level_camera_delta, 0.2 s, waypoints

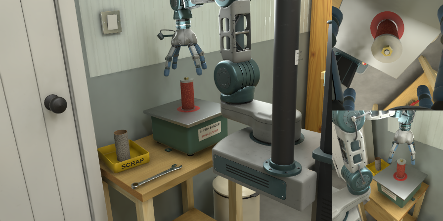R 62 246 1312, 0 100 0, 88 0 48, 159, tips 0 -90 159, 95 0 157, 0 88 159, -96 0 156. Camera 566, -2 30 95, 100 8 0

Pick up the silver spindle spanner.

R500500500500500500501t500496499i498500501m500505499r502500501
